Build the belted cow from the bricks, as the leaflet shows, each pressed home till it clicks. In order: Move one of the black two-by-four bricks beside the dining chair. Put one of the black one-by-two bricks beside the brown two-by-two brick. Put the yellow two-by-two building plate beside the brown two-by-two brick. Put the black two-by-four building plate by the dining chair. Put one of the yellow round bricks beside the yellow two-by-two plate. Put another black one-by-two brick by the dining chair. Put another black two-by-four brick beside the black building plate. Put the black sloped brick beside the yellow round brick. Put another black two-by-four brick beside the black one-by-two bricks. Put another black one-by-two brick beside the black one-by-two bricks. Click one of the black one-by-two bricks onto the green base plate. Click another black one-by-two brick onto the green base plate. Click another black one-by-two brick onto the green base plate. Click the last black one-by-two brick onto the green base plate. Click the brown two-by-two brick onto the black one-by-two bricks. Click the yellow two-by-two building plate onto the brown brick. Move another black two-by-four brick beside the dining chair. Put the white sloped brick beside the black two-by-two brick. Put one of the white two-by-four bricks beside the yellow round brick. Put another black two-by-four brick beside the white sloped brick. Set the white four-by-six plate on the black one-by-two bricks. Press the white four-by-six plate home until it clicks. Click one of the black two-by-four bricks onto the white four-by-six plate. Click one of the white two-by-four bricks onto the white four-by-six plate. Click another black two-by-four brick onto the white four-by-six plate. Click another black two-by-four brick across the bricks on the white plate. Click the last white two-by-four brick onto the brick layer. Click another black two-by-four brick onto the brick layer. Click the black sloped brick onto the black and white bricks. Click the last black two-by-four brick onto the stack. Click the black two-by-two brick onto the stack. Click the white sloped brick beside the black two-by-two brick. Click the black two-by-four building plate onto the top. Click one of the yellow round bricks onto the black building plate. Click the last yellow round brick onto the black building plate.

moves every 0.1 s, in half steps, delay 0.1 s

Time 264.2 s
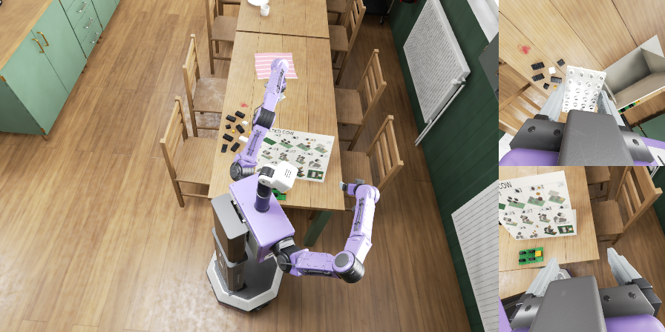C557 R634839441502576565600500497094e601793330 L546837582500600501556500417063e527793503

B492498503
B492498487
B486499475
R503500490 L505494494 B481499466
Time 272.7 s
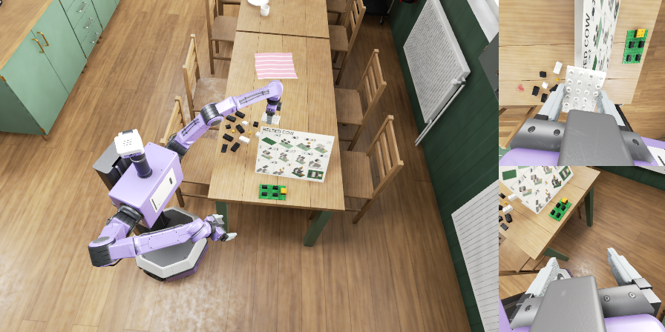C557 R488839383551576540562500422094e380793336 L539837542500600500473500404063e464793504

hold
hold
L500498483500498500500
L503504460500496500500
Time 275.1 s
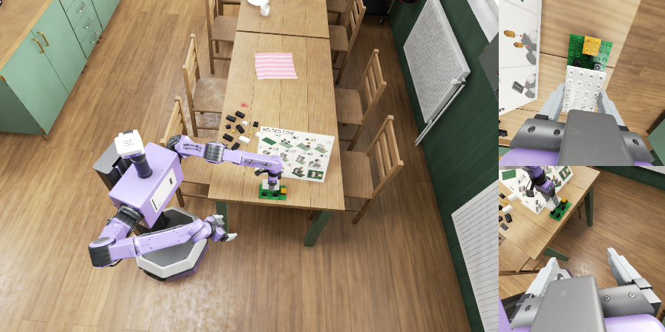C557 R488839383551576540562500422094e380793336 L544906474500600500496500400063e470813462

L499548498
hold
hold
L500502500
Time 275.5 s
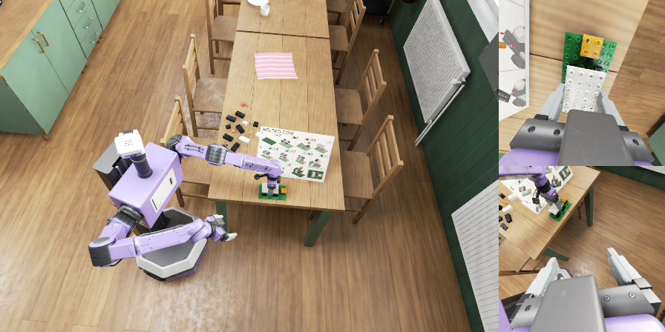C557 R488839383551576540562500422094e380793336 L544912474500600500496500400063e472815462

hold
hold
L500510500
L502520499
L502522499
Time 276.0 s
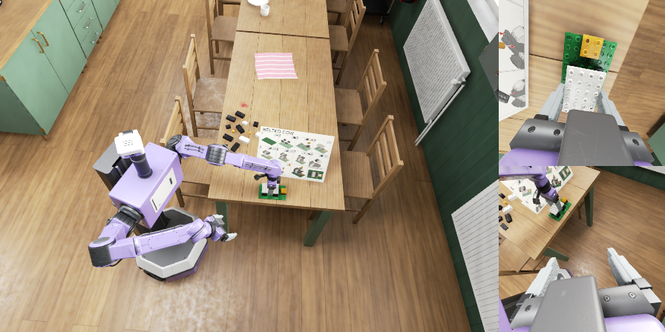C557 R488839383551576540562500422094e380793336 L544913474500600500496500400063e472815462

L502518499
hold
hold
hold
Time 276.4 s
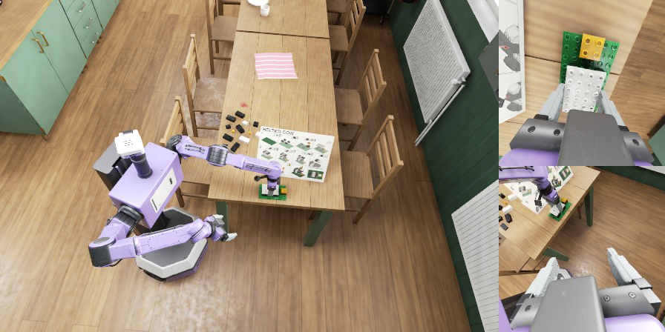C557 R488839383551576540562500422094e380793336 L544915474500600500496500400063e473817462

hold
L500506500
L500510500
L500514500
L500516500
L500520500
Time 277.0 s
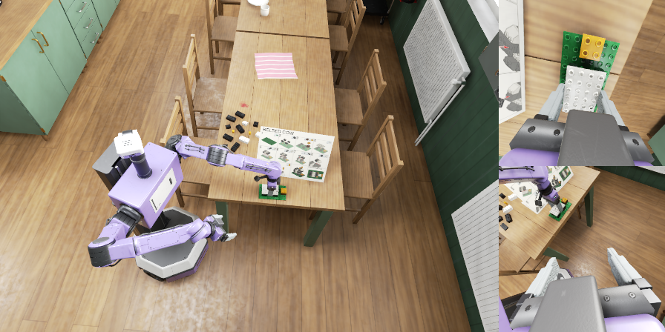C557 R488839383551576540562500422094e380793336 L544915473501600500496500400063e473817462

L500524500
hold
hold
hold
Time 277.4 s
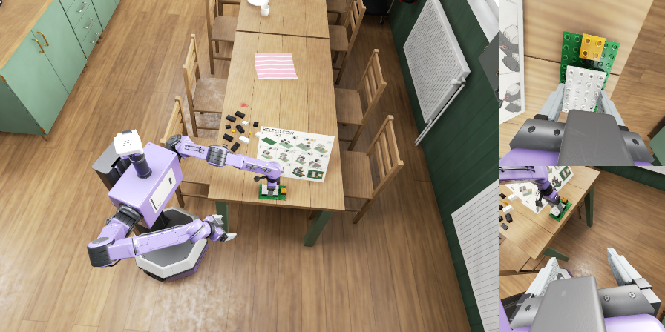C557 R487839383551576541562500422094e380793336 L544916473501600500496500400063e473818462

hold
L500522500
L500526500
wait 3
L500514500
L500502500e497502492
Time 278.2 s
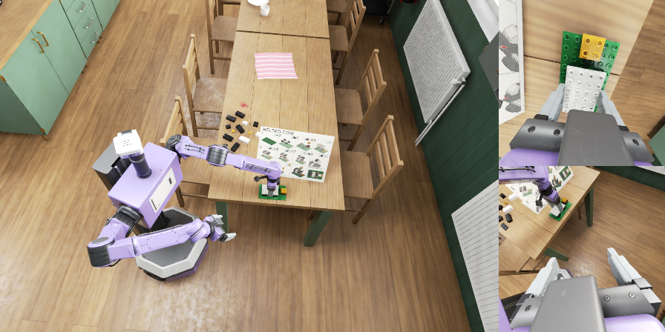C557 R487839383551576541562500422094e380793336 L544916473501600500496500400063e473818462

L500500500
L500500500501500502510
L498500501501500502509
hold
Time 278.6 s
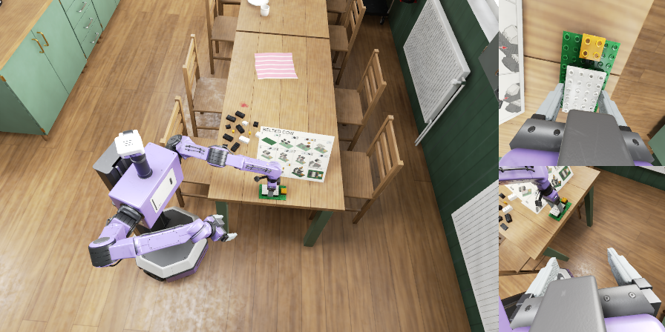C557 R488839383551576540562500422094e380794336 L544916473500600500496500400073e473818461

hold
L500496500
L500482500
L500466500
L500466500
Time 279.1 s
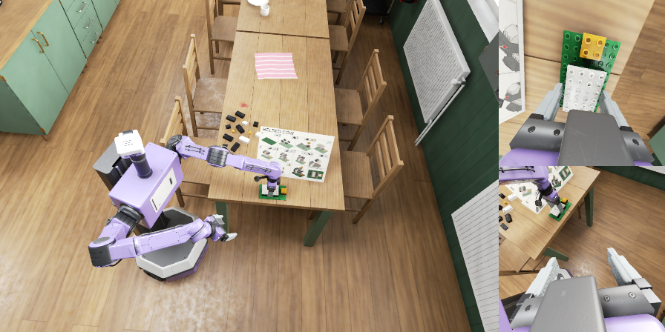C557 R488839383551576540562500422094e380793336 L544915474500600500496500400072e472817461

hold
hold
L500498500
hold
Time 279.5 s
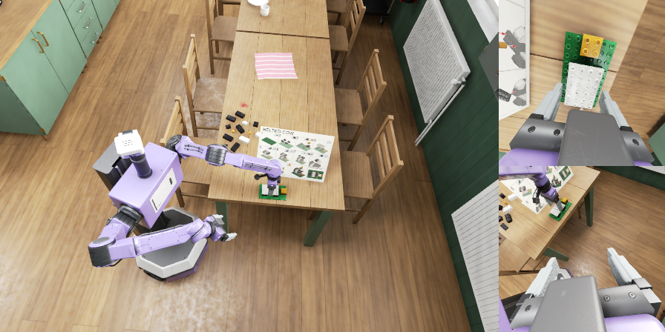C557 R488839383551576540562500422094e380793336 L544911474500600500496500400072e472815461

L500500500500500500460
L500500500500500500460
L500500500500500500460
L500500500498500501469
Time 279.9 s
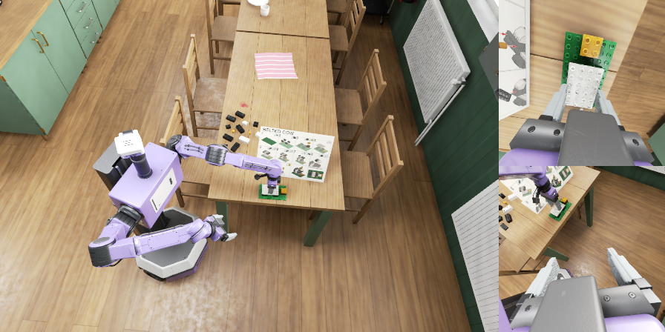C557 R488839383551576540562500422094e380793336 L544911474500600500496500400031e472815461

hold
hold
L500504500
L500510500
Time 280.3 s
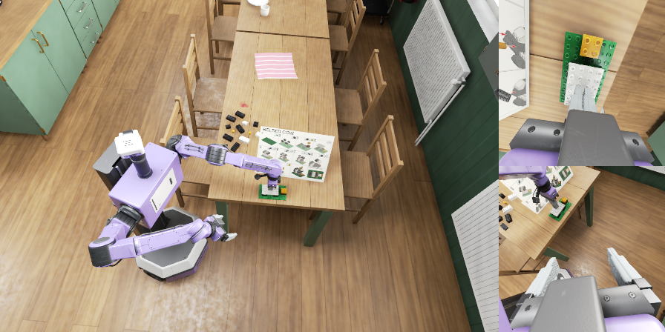C557 R488839383551576540562500422094e380793336 L544911474500600500496500400005e472815462

L500516500
L500518500
L500520500
L498520501
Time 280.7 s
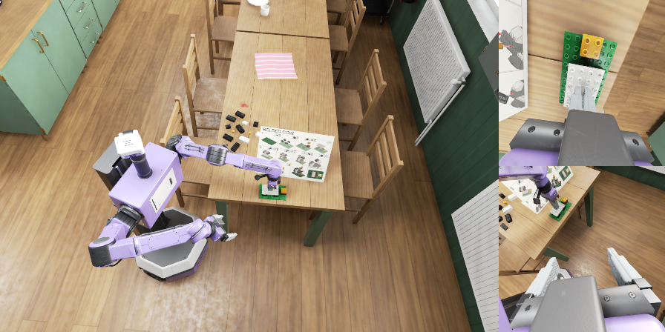C557 R488839383551576540562500422094e380793336 L544913474499600500496500400005e472816462

L498520501
L498520501500500500500
hold
hold
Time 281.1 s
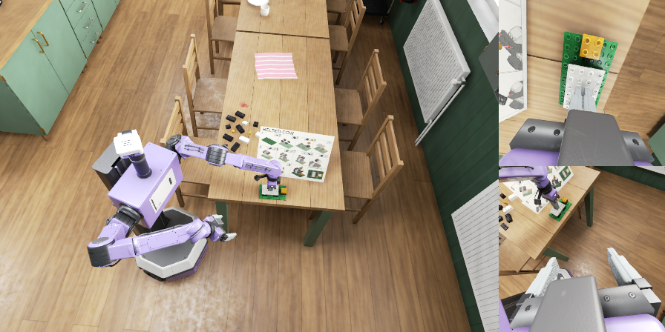C557 R487839383551576541562500422094e380793336 L544913474501600500496500400005e473817462

hold
L498522501
L498524501
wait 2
L498510501
L501496502
L514492499
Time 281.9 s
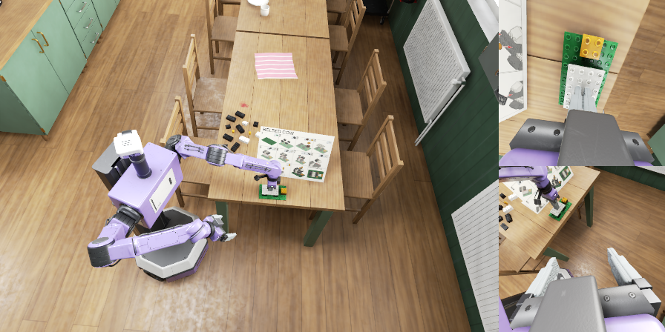C557 R488839383551576541562500422094e380793336 L544913474501600500496500400005e473817462

L530490500
L544490499
L547494500
L536498498
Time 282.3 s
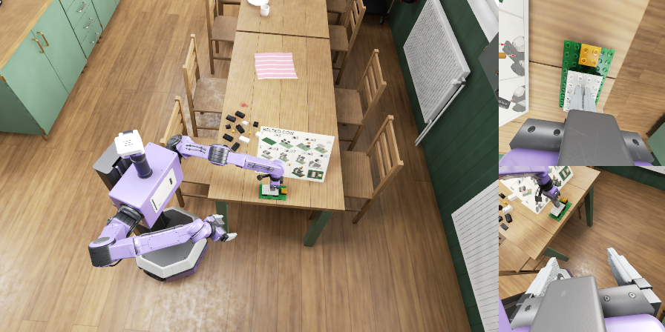C557 R488839383551576540562500422094e380793336 L548912473500600500496500400005e474818464

hold
L507506500
L500510500
L500514500e502512493
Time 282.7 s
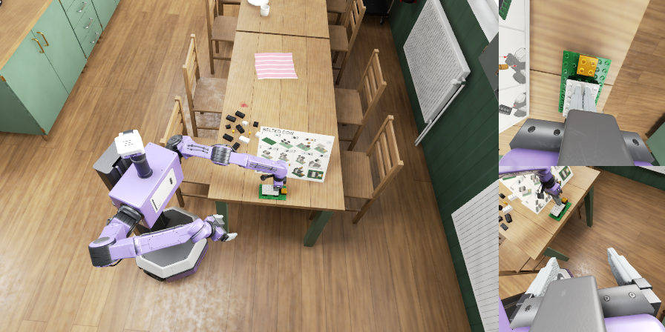C557 R488839383551576540562500422094e380793336 L552913473500600500496500400005e477821466

L500516500
L502518499
L500522500
hold
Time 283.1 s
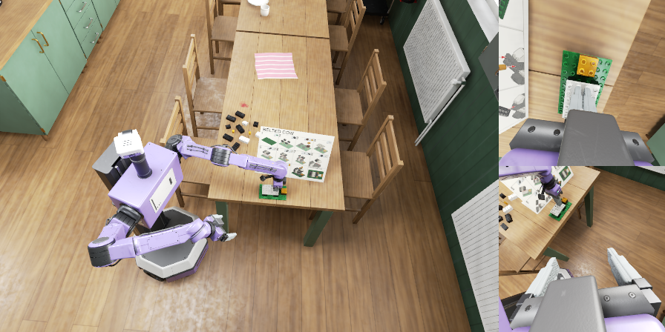C557 R488839383551576540562500422094e380793336 L552914473501600500496500400005e477822465

L500522500
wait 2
L500510500
L500502500
L500498500
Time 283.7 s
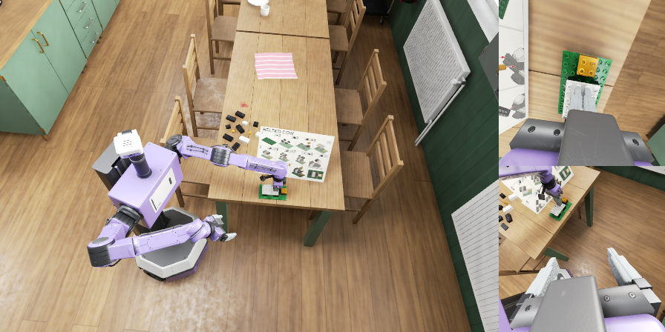C557 R488839383551576541562500422094e380793336 L552914473500600500496500400005e477822465

L500498500500500500505
hold
hold
hold
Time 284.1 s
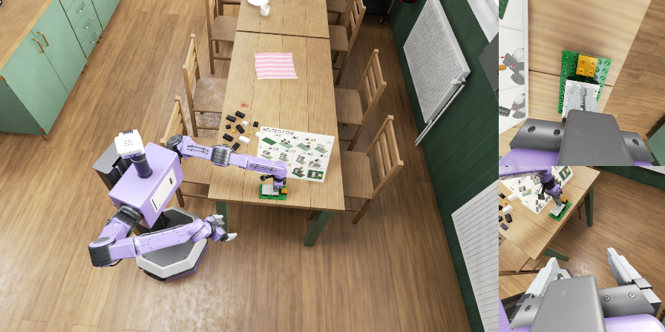C557 R488839383551576540562500422094e380793336 L552913473500600500496500400010e477822465

L498496501
L491474504500498500500
L477452512500494500540
L443450527500484500540
L406462545500476500540
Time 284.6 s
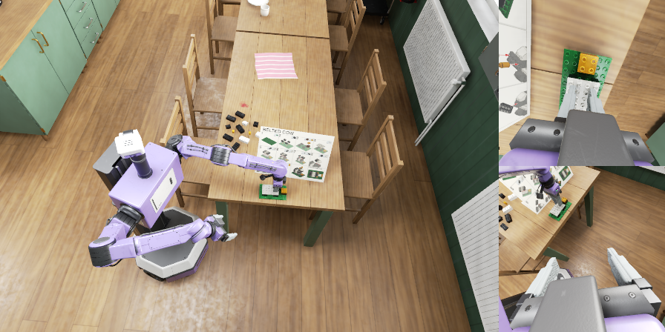C557 R488839383550576540562500422094e380793336 L550909474500600500498500400050e474816464

L379482558500468500533e437410499
L365496563500466500500e436410511
L362502573501462502500e441414529
L364506579500462503500e447424537
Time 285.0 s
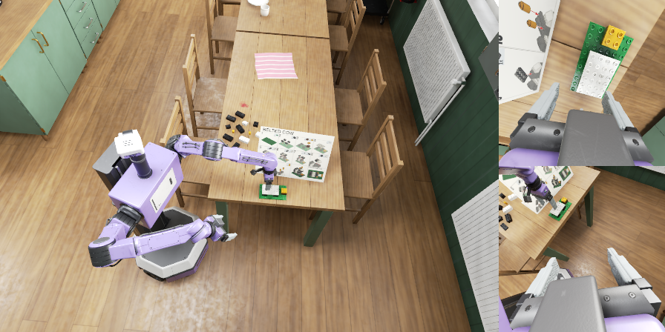C557 R488839383550576541562500422094e380793336 L536906481501600500511500401083e466806464

L372506590500462503500e457436542
L381508601500462503500e467450542
L392508613501462502500e478460544
L401508621501460502500e487468550
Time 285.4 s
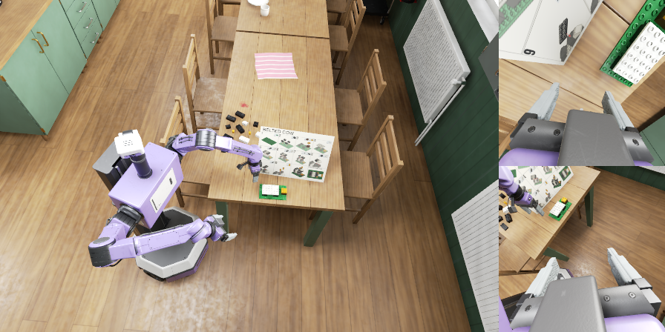C557 R488839383550576541562500422094e380793336 L516907495501600500531499405083e459795470

L410506627501460502500e499478553
L417506634501462502500e509488556
L425506638501462502500e517494560
L432506640501462502500e522498570
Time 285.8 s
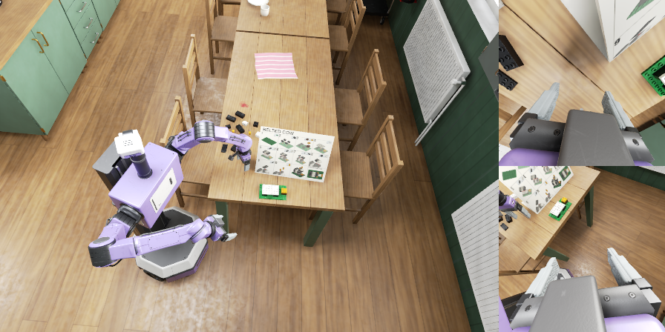C557 R488839383551576541562500422094e380793336 L501908514500600500550500414083e458791478

L437506644500462500500e524502579
L439506645500464500500
L440506647501464502500
L440506647501464502500
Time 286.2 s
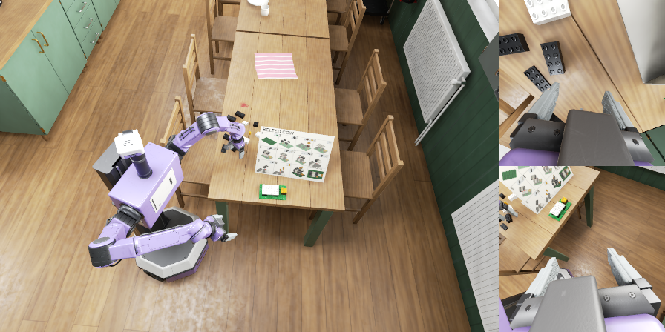C557 R488839383551576541562500422094e380793336 L490909538501600499568499427083e462790493

L441506649503462500500
L442508643503464500500
L450512627503468500500
L461518601503476500500
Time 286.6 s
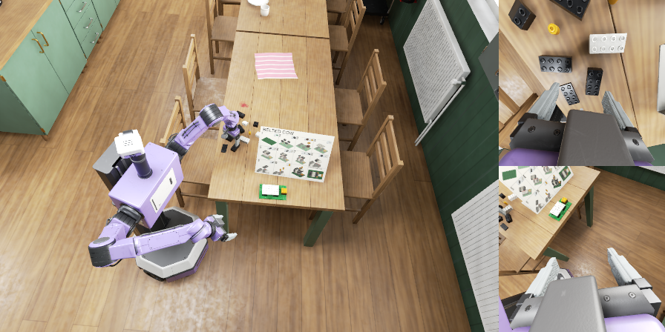C557 R488839383551576541562500422094e380793336 L483909558500600499580499440083e464792505

L475516566501484502500
hold
hold
hold
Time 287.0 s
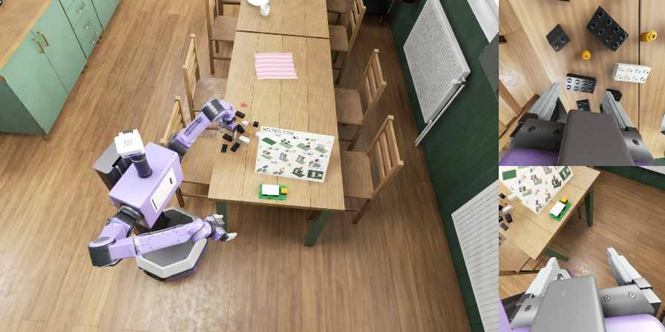C557 R488839383551576540562500422094e380793336 L478912570500600499586500449083e465796514

hold
hold
L500514500
L500526500502500499495
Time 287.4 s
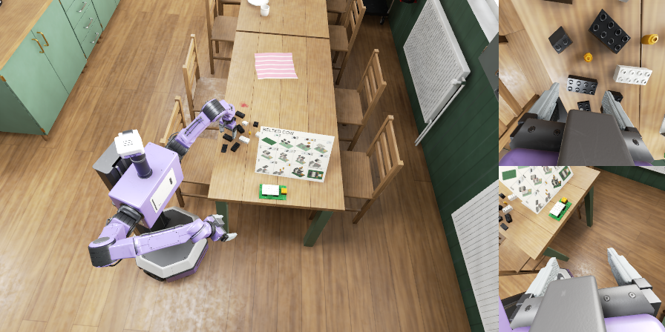C557 R488839383551576540562500422094e380793336 L477912571500600500586500449083e465796515

L500536500e512518516
L498538501
L498536501
L500534500
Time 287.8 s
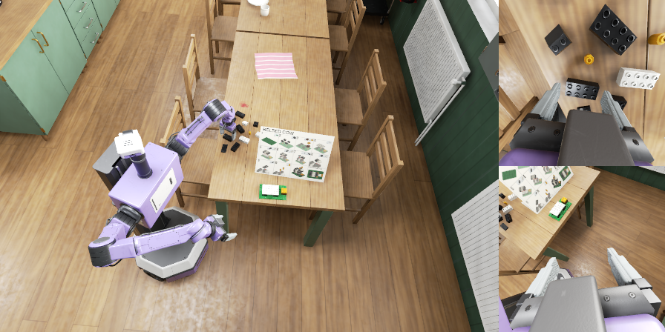C557 R488839383551576540562500422094e380793336 L477917571500600500586500449078e466798517

L500524500
L500514500
hold
hold
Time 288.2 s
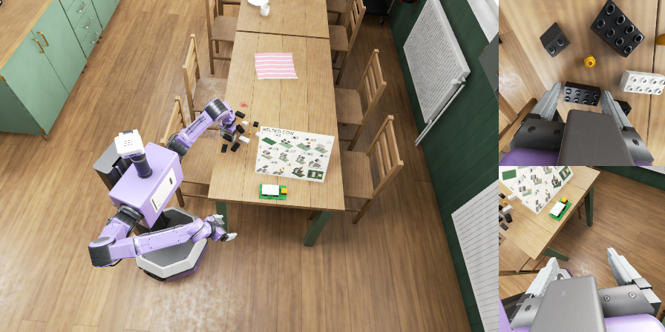C557 R488839383551576540562500422094e380793336 L477921571500600500586500449078e467800519

hold
L500500500500500500460
L500500500500500500460
L500500500500500500460
L500500500500500500490
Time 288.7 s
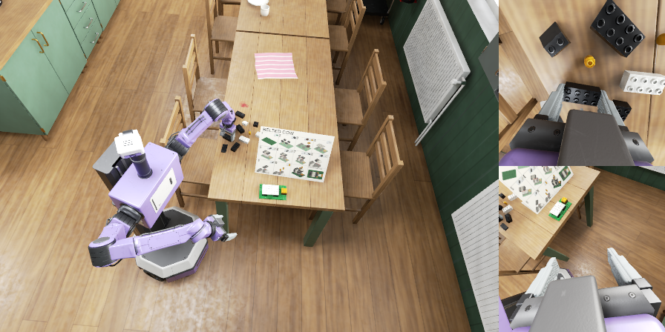C557 R488839383551576540562500422094e380793336 L477921571500600500586500449062e467800519

L502486499500500500490
L502458496500502500490
L510438473500508500500
L523434438500518500500
L536448401498528501500
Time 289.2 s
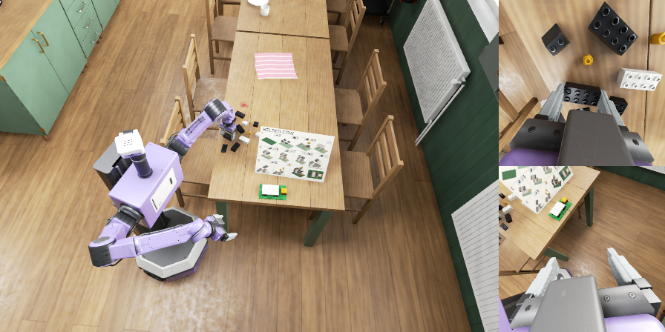C557 R488839383551576540562500422094e380793336 L478917570500600500586500448062e466798516

L547466375498534501500
L550480366498538501500e485474399
L551488360500540500500
L551490360500540500500
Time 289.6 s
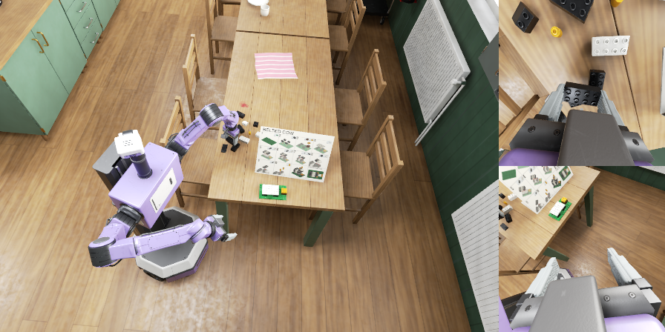C557 R488839383551576540562500422094e380793336 L485909551500600500575500433062e463791498

L552490359500540500500
L555490359497540500500
L558492360497542500500
L565492362497542500500
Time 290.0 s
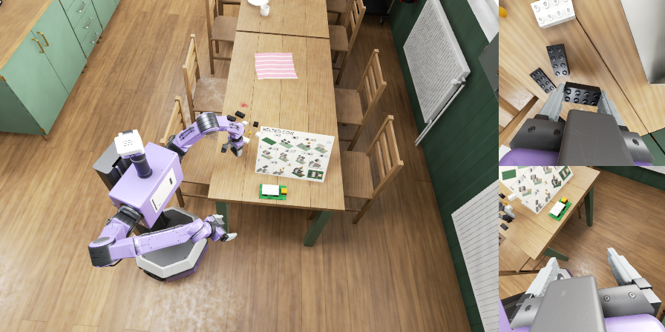C557 R488839383551576540562500422094e380793336 L492908532500600501561501421062e460790487

L571490365497542500500e484510428
L579490369499542498500
L585490372498542501500
L591490378500542500500
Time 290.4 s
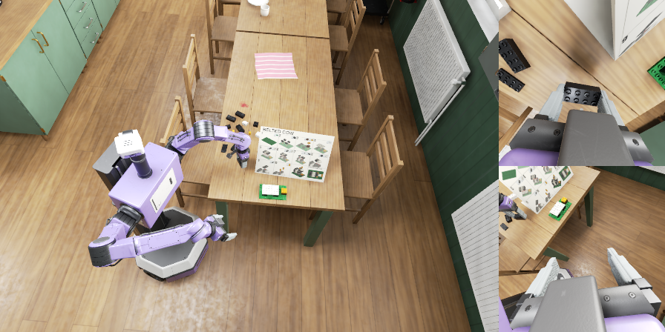C557 R488839383551576540562500422094e380793336 L502907511500600501542500409062e457791475

L599490384497540500500
L604490388499540498500
L609490392497540500500e531540475
L605494397499540498500
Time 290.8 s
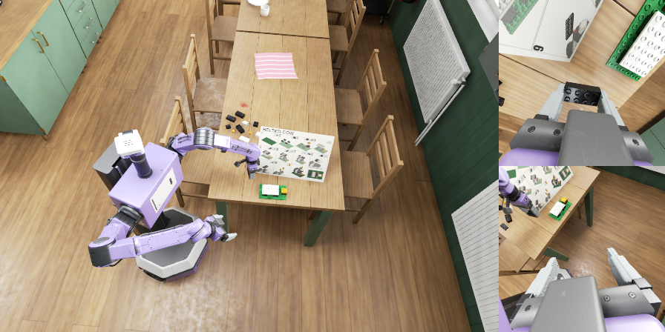C557 R488839383551576540562500422094e380793336 L519905491500600501518501402062e459796468

L600498406499536498500
L580512423499530498500
L556532448499520498500
L533540471
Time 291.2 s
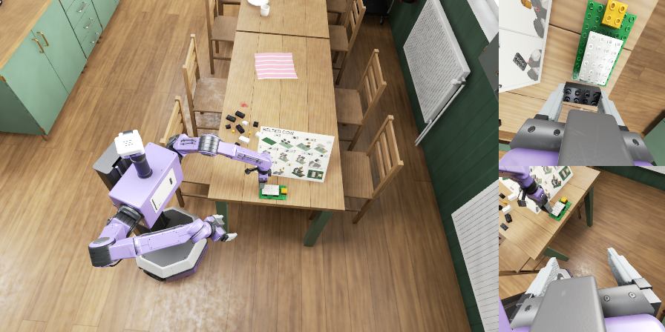C557 R488839383551576540562500422094e380793336 L533905477500600500499500400062e465804465

L515532486
L506516495500502500500
hold
hold
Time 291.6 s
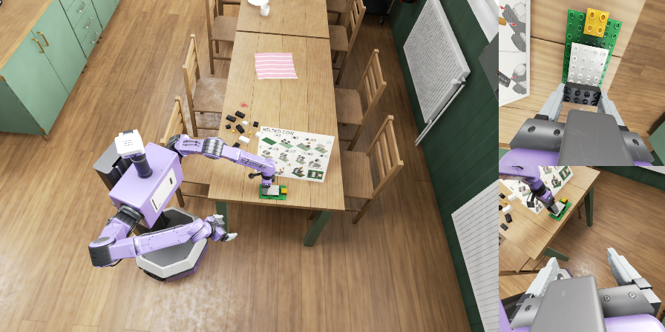C557 R488839383551576540562500422094e380793336 L536910474500600500496500400062e468806465

hold
hold
L500508500
L500514500
L502516499
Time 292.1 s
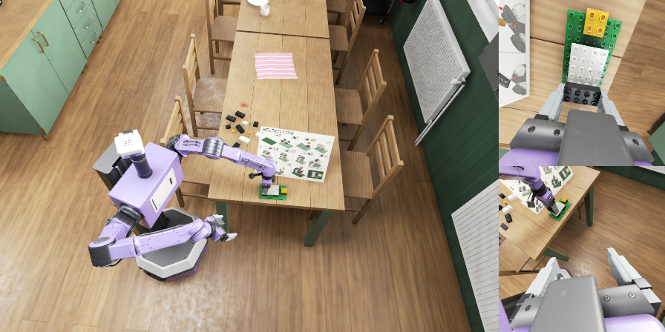C557 R488839383551576540562500422094e380793336 L536910474500600500496500400062e468807465

L503512500
hold
hold
hold
hold
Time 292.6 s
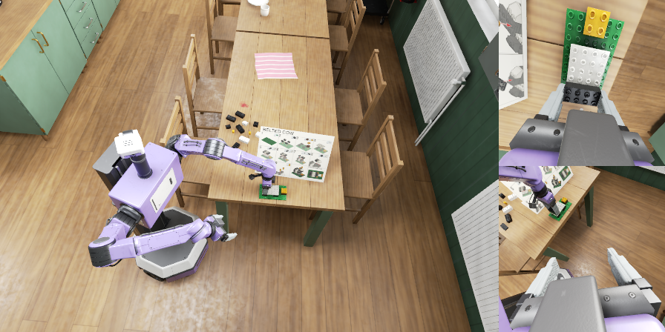C557 R488839383551576540562500422094e380793336 L536912474500600500496500400062e469808465

L498502501
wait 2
L498508501
L498512501
L498516501
L498520501
L498526501
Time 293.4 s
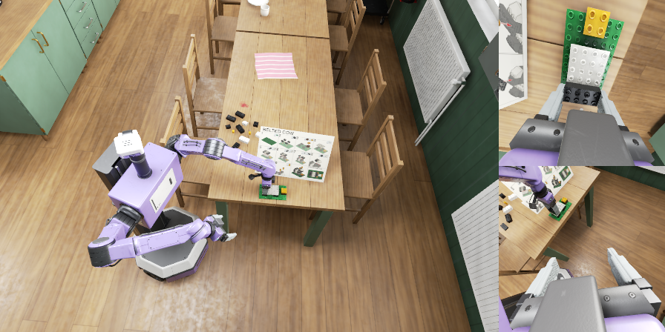C557 R488839383551576541562500422094e380793336 L536912474501600500496500400062e469808465

L498528501
L498530501
hold
hold
hold
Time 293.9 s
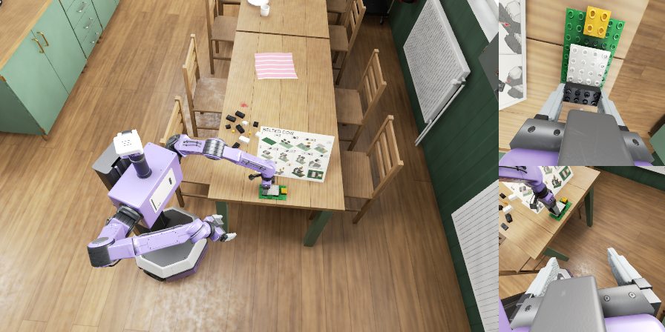C557 R487839383551576541562500422094e380793336 L536913474501600500496500400062e470809466

L498514501
L498504501
hold
L498502501498500501510
L498502501498500501509
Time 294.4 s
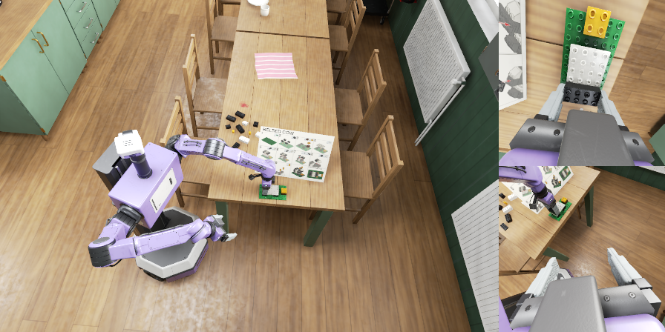C557 R488840383551576540562500422094e380793336 L536913474501600500496500400062e469808466

hold
L500500500500500500500
L502494499
L500472500e490490493
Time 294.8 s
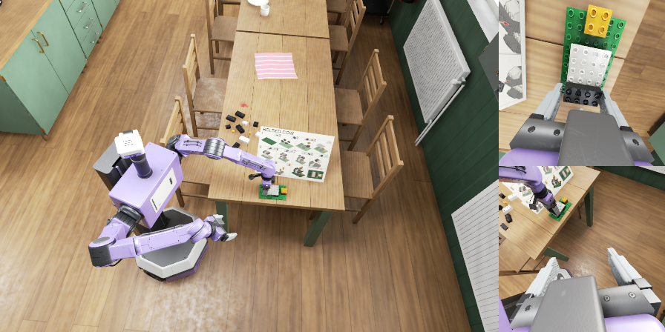C557 R488839383551576540562500422094e380793336 L536913474500600499496499400071e469808466

L496444505500498500512
L474430529500488500500
L449432555500478500500
L422452583500466500500
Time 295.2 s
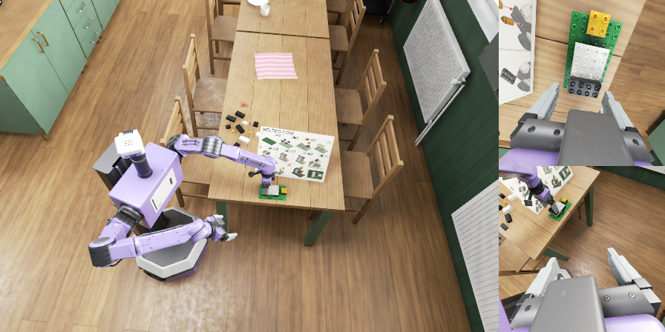C557 R488839383550576541562500422094e380793336 L533905477500600500500500400083e465802466

L410472600500460500500e452446516
L401488608501456502500e457454519
L398496611501456502500e463460520
L398498611501456502500e467464527
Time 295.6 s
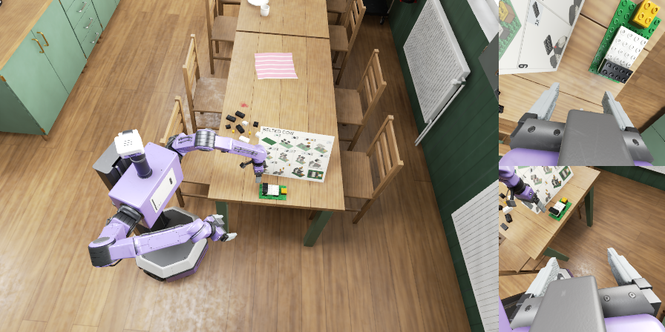C557 R488839383550576541562500422094e380793336 L519901493501600500522500402083e458794469

L400498614500454500500e475468531
L408500621500454500500e486474538
L417504626501452502500
L432510633500452503500
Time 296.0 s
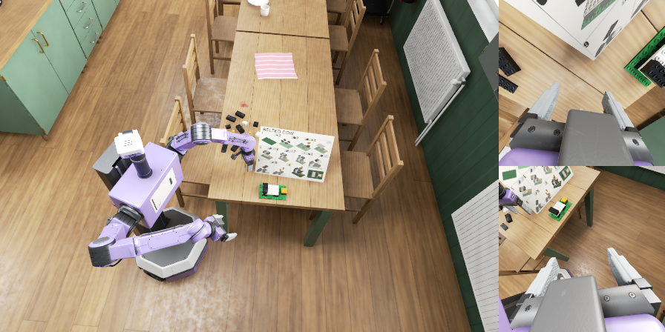C557 R488839383551576541562500422094e380793336 L507901509501600500542499409083e454790473

L449514640501450502500
L469520645501450502500
L485522648501452502500
L501526649501454502500e562538586
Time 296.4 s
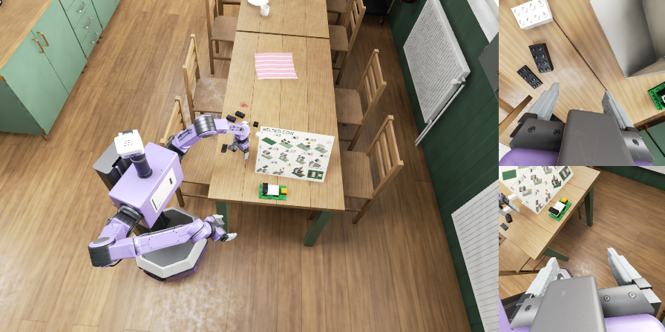C557 R488839383551576541562500422094e380793336 L499903530501600499565499424083e458789483

L514528649503454500500e564548589
L521530649503456500500e562556591
L524532647503456500500e556560593
L521534626502462499500e545560584
